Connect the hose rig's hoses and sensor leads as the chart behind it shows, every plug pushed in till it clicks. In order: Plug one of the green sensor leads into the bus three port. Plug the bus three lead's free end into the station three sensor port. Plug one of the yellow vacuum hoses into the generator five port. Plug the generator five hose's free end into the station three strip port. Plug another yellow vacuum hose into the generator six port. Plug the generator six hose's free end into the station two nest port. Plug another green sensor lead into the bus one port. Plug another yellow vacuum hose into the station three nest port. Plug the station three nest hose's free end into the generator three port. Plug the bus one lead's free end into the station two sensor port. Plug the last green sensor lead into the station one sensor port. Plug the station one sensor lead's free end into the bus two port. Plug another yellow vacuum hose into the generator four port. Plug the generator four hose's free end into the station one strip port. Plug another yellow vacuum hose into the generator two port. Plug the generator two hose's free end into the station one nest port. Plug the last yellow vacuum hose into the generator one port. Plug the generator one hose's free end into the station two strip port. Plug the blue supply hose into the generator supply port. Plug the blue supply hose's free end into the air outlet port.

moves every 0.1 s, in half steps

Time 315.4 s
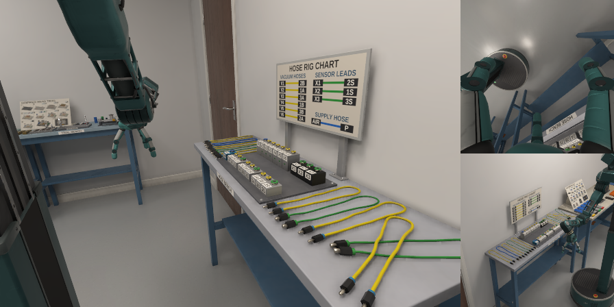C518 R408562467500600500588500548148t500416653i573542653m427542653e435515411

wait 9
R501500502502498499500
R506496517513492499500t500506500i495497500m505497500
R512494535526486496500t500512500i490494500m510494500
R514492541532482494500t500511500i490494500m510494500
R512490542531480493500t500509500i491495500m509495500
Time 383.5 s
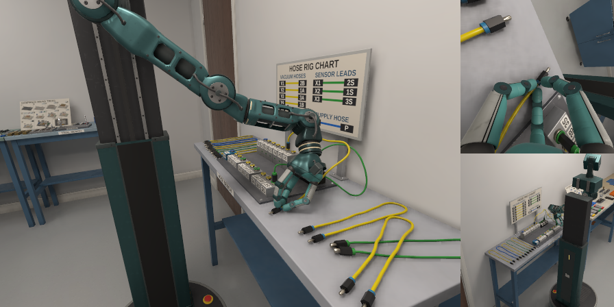C518 R532585392443579476431470566008t500490651i514508653m490506651e492509414

R494504501
R493494500
R496486500i491495496m506497497
R497476499
R497466499m506496497
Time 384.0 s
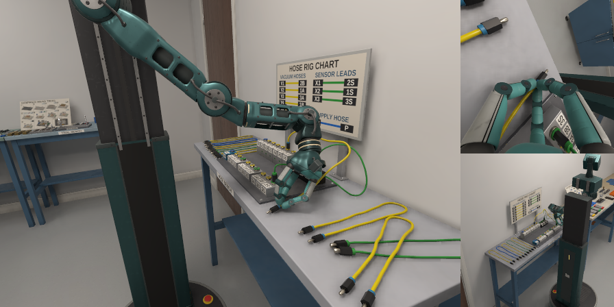C518 R531582393443579477431469566002t500490652i506503650m490506652e488513413

R497460499t500504498
R500456500
R500462500
hold
hold
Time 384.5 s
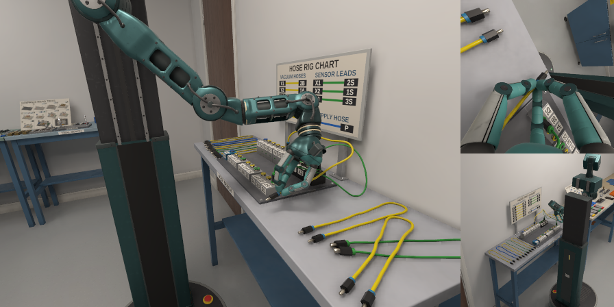C518 R531573393443579477431469566002t500490652i506503650m490506652e486516413

R500500500
hold
hold
hold
R497474511501500497500
R497450521501500494500
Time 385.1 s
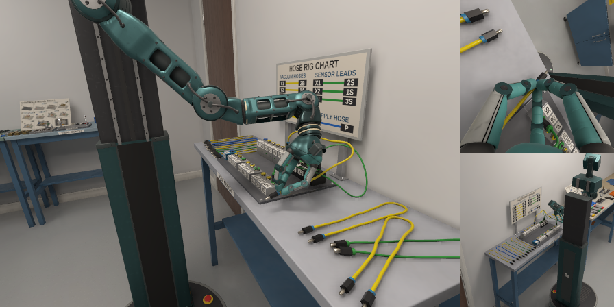C518 R531571393443579477431470566002t500490652i506503650m490506652e485516413

R495450522503502489500
R493462519503506482500
R491468515504508476500
R492468517504508472500
R489470521506508468500
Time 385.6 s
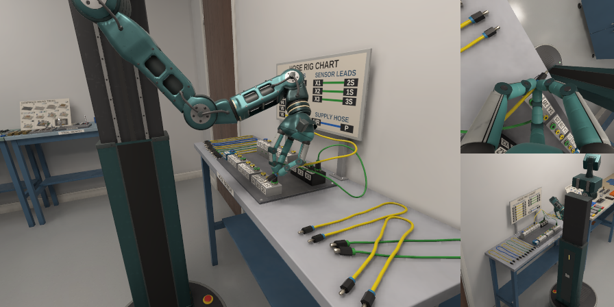C518 R530560399459589482429481568002t500490652i506503650m490506652e477522414

R489472524506508468500
R487474525506508468500
R487478525505510466500
R485484526507510465500
R485486526507508465500
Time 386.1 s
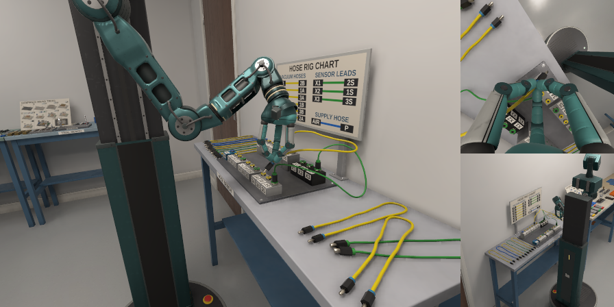C518 R527555405485598488431498573002t500490652i505503650m490506652e465530415

R484488527506508468500
R484492527506510468500
R483498529505510466500
R483500529507508465500
R483502529507508465500
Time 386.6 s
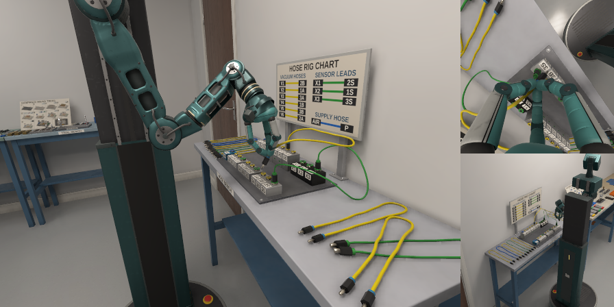C518 R524552413519598494441516579002t500490652i505503650m490506652e450536415

R481502531505508466500
R481504531505510466500
R482508532507510465500
R483516529506508468500
R487524525505506471500
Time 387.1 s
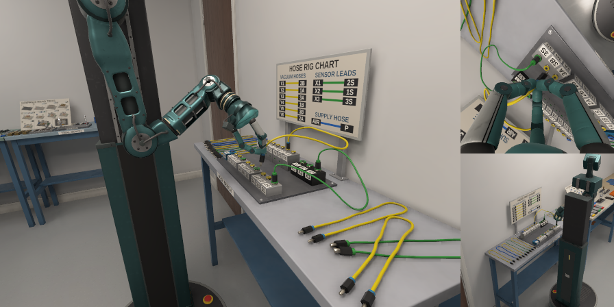C518 R520554422549587496455529584002t500490652i505503650m490506652e432539411

R497528514505506474500
R508530505505506478500
R522528501504504488500
R531522500501500494500
R523512500
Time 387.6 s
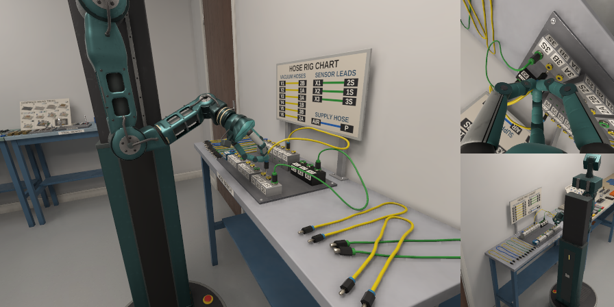C518 R524561423562578496463533587002t500490652i505503650m490506652e427539408

hold
hold
hold
hold
hold
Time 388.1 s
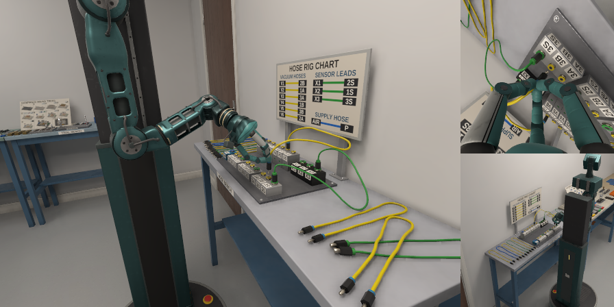C518 R525561423562578496463533587002t500490652i505503650m490506652e427539409

hold
R498510501498504497500
R496518500497506492500
R496516500
R498510501
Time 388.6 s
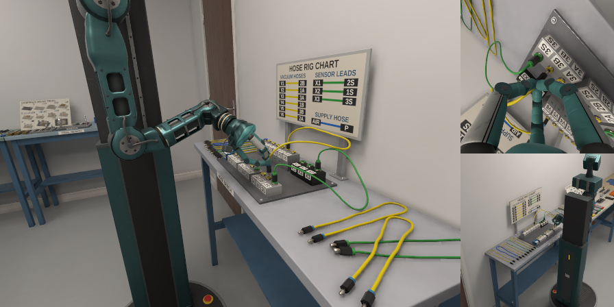C518 R524564423565576494466536587002t500490652i505503650m490506652e426539408

R500508500
R500510500
R500510500
R497512499
R497514499
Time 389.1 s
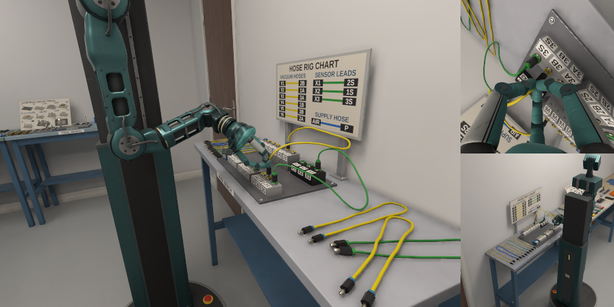C518 R524566424565576494467536587002t500490652i505503650m490506652e426539408

R499516498
R500516500
R502516499
R502512499
hold
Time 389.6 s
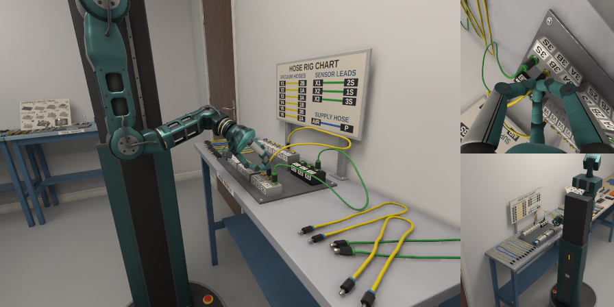C518 R524567424565576494467536587001t500490652i505503650m491505652e426539407

hold
R499502498
R501498497499500506500
R503496498498494515500t500502499i500500499m503498498
R503496498497488525500t500498500i504503501m499500499
